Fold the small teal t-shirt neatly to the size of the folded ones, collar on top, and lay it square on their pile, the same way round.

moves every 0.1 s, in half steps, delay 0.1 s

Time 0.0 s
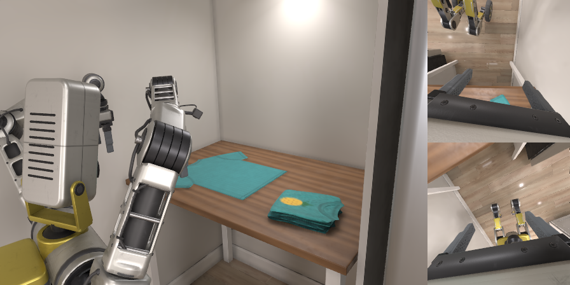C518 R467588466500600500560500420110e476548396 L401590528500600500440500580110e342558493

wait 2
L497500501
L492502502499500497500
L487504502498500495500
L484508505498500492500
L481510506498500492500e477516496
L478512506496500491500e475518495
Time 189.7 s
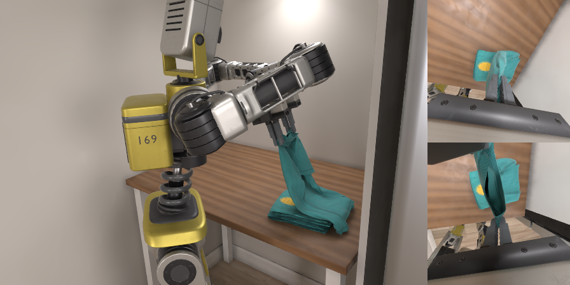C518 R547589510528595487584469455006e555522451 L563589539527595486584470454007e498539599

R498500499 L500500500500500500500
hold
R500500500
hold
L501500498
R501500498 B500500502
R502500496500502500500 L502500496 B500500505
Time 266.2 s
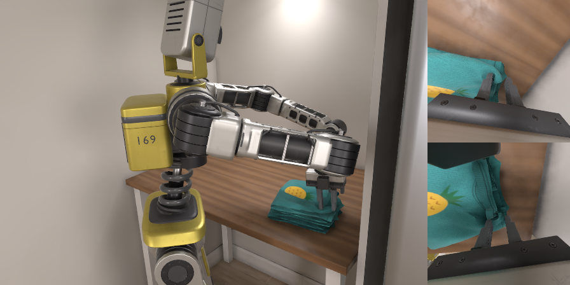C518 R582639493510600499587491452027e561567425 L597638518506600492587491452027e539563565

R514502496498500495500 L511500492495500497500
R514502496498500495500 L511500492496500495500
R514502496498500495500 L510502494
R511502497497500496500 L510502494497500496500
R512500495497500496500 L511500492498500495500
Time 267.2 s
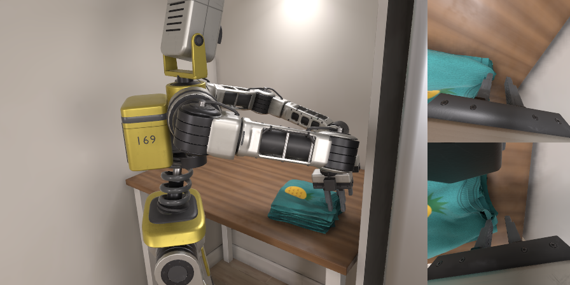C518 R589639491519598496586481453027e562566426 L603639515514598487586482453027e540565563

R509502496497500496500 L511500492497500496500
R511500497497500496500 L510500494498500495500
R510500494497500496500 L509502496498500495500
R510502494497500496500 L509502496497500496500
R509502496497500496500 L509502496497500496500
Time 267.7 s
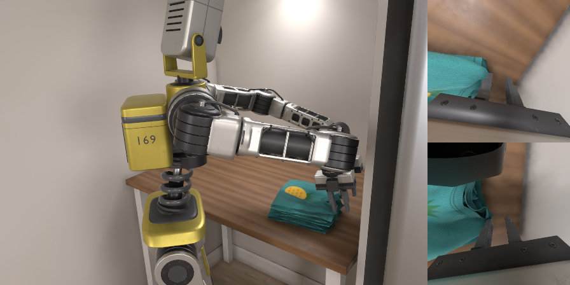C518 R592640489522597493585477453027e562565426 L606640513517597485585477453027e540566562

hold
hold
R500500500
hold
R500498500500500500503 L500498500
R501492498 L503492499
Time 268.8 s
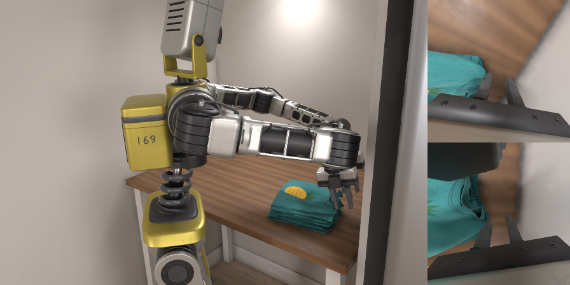C518 R592635489523597494585477454030e562563425 L607634513518597484585476453030e540564563

R499478497499500502500 L500478500
R499478497501500503506 L500476500502500501506
R496476500 L497476501501500503500
R492474502501500503506 L495474504503500504506
R489472503502500505500 L492472507503500504500
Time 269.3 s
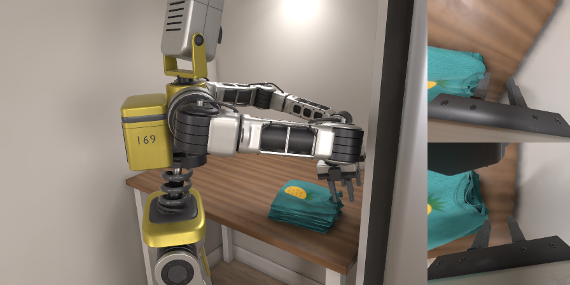C518 R591629489521598494586479453043e563560423 L606628514516598486586479453042e541559563

R485470503502500505506 L490470510503500504506
R482468504502500505500 L486470513503500504500
R479468505502502505506 L482470515503500504506
R477468505 L481468514503500504500
R476468507500500504506 L481468517504500505506
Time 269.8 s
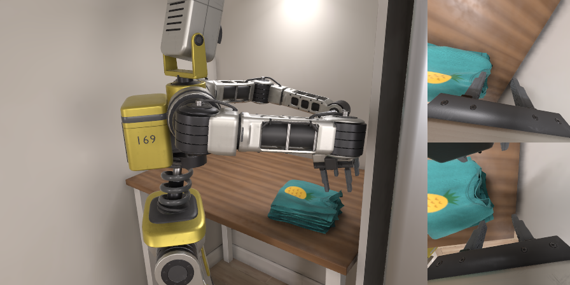C518 R585619490516599495586483452061e564556422 L602619517513599488586483453061e539555568

R477470508502500505500 L482470515504500505500
R477472508502500505507e500498500 L482470515503500504507
R477472508502500505500e500498500 L481472514503500504500
R477474508502500505507 L481472514503500504507
R477474508503500504500 L481474514504500505500
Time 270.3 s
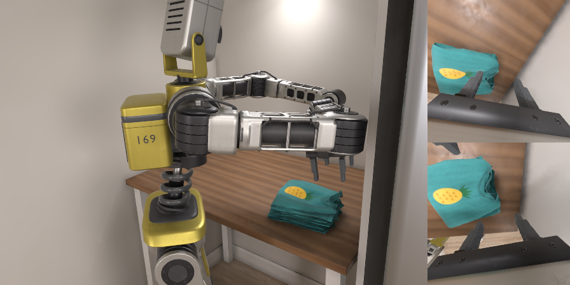C518 R580612492512599497587488452075e564553422 L597612521510599491587487452074e537550572

R476474510502500505507 L481476514503500506507
R476474510502500505500 L479474513503500506500
R475474512502500505507 L479474513503500504507
R475474512502500505500e500496504 L476476514503500504500e490480515
R475476512502500505507e501488507 L476476514504500505507
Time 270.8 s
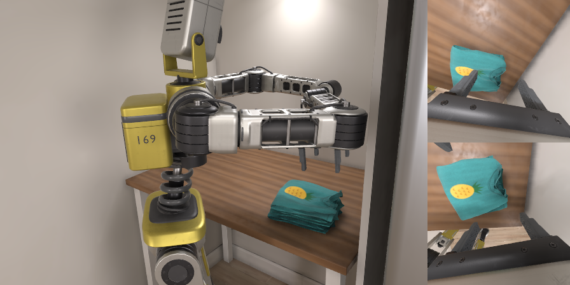C518 R573605494507600499588493452089e564551423 L592605525505600494587492452088e534546576

R475478512502500505500e500488504 L476476514504500505500
R474476513503500504507 L475476516502498505508
R473476515503500504500 L473476515502500505500
R472478514502500505507 L473478515504500505507
R472478514502500505500 L473478515504500505500
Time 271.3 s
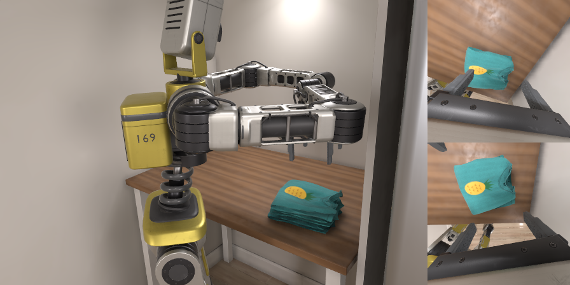C518 R565598498503600501588498452110e564548426 L584598529501600497588498452110e531542579

R474480513502500505500 L473480515503500504500
R484488509 L484488509
R494496503 L495496502
R500500500 L500500500
hold
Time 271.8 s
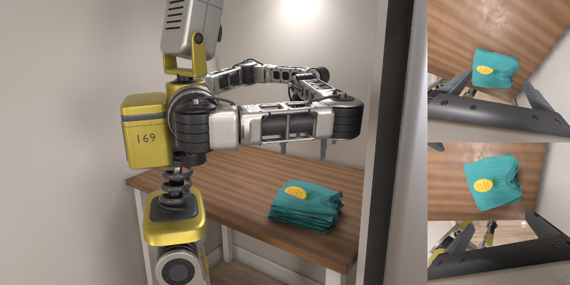C518 R563596500501600501588500452110e564547427 L581596531500600498588499452110e528541582

L499504502502500501492
L495526502
L488550500500500500493
L486560501
L486558504500500500493
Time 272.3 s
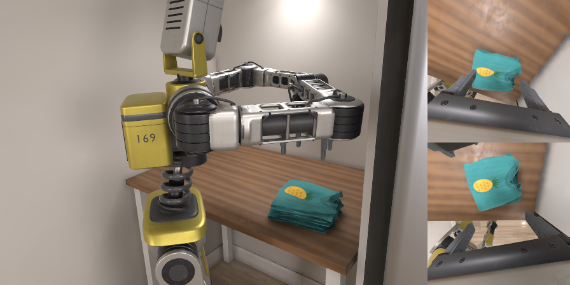C518 R563596500501600501588500452110e564547427 L579605531499600499588500452095e528545582

L487556502
L487554502500500500492
L487550502
L490546501500500500493
L490544501
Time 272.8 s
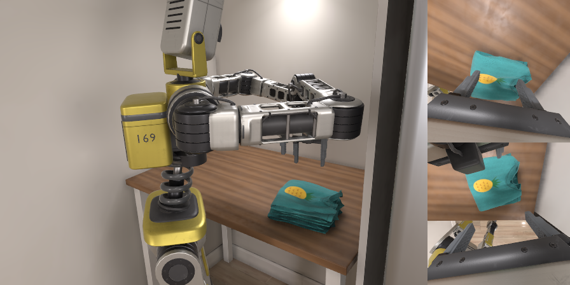C518 R563596500501600501588500452110e564547427 L576619532499600499588500452073e526551583

L491542500500500500492e500512500
L491538500e500508500
L494532499500500500493
L494530499
L496530500
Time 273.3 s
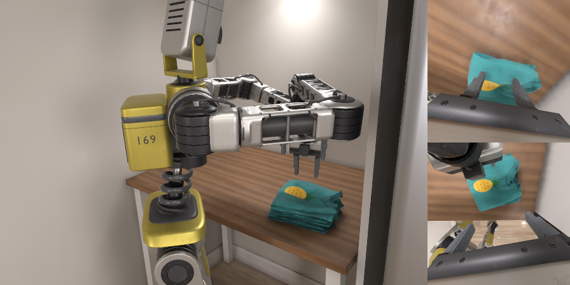C518 R563596500501600501588500452110e564548427 L573630532499600499588500452058e526555583

L498526499
L496524498
L496522498
L496522498
L498520499
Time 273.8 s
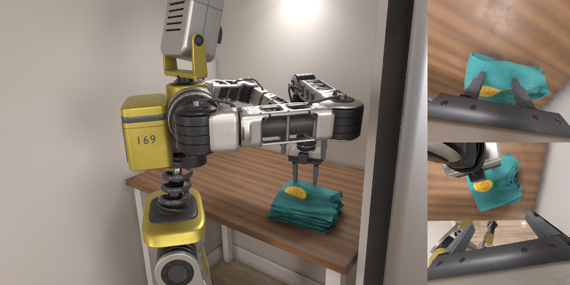C518 R563596500501600501588500452110e564548427 L573636531499600499588500452058e527558582

L498518499
L499516497
L499514497
L498508499
L498506499
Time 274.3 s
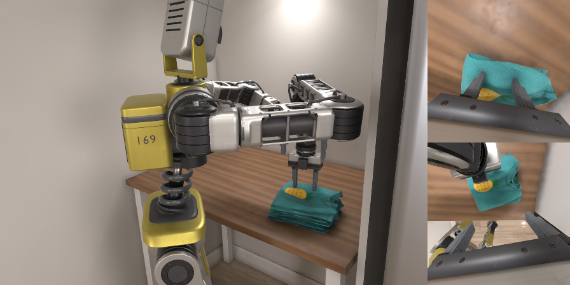C518 R563596500501600501588500452110e564548427 L572639531499600499588500452057e527560582

hold
hold
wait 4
L499496502
L499492502
L502486501
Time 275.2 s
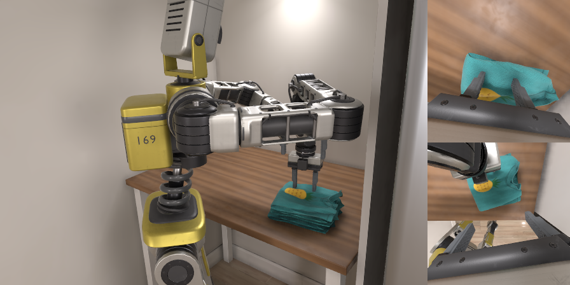C518 R563596500501600501588500452110e564548427 L572639531499600499588500452057e527560582

L502480501
L500474500
L500472500
L502470501
L504468502500500500510
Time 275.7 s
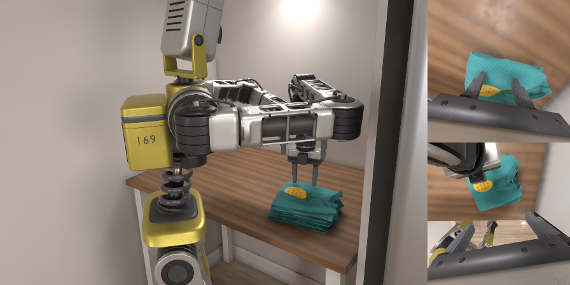C518 R563596500501600501588500452110e564548427 L572633531499600499588500452058e526557583

L501468503
L503466504500500500511
L504462505e497478505
L504458505500500500510e497476505
L505456507e498478504
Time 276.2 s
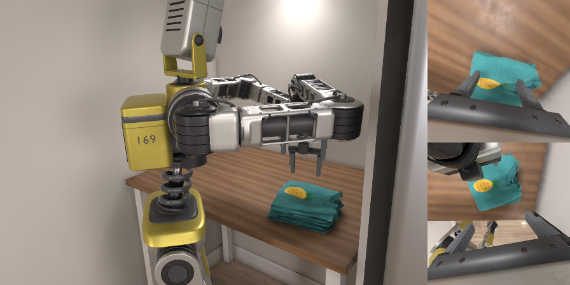C518 R563596500501600501588500452110e564548427 L573623532499600499588500452089e525552585

L507452508499500502511e498476504
L510448510e498476504
L510446510500500500510
L510444510
L510446510
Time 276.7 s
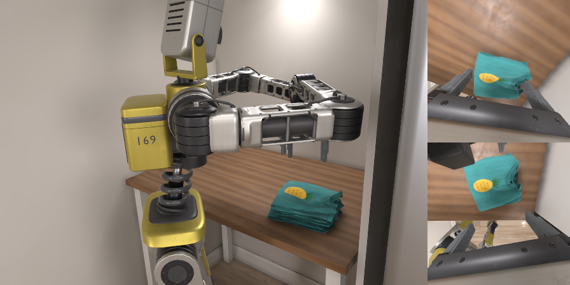C518 R563596500501600501588500452110e564548427 L575609534499600498588500452109e524546586

L505466507
hold
hold
hold
hold
R489496499 L491494504
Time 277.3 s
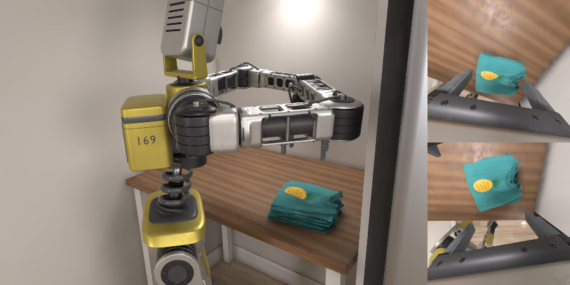C518 R562596500501600501588500452110e564548427 L576603536499600498588500452109e524544586

R479494497 L481488510
R474492497 L477484513
R474490497 L478484511
R476490498 L478484511
R476492498 L478484511
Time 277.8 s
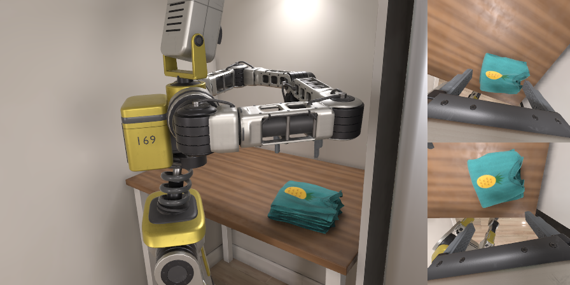C518 R556594499501600501588500452110e564547427 L570599539499600498588500452109e519543590

R473494499 L477486513
R474492497 L475486512
R474492497 L478486511503500499500
R474492497 L478486511
R474492497 L478484511
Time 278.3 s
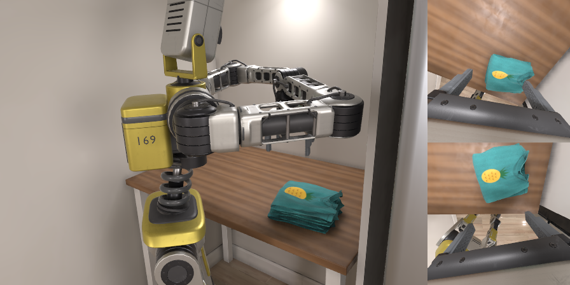C518 R549591498501600501588500452110e564546428 L564595542500600500588500452109e514542593

R476492498 L477484513
R476492498 L477486513
R474492497 L476486510
R474492497 L478484511
R474492497 L478484511
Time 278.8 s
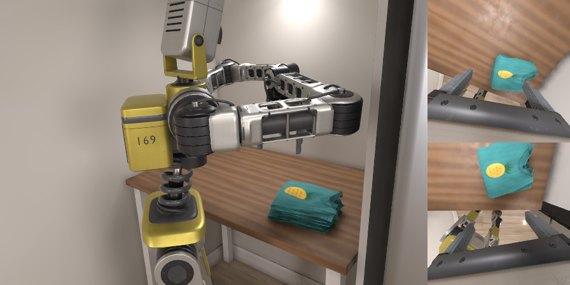C518 R542589497501600501588500452110e564545429 L558591545500600500588500452109e508541596

R476492498 L477486513
R476492498 L476486510
R474492497 L478486511e476490510
R476494498 L478486511
R485496499 L487492507
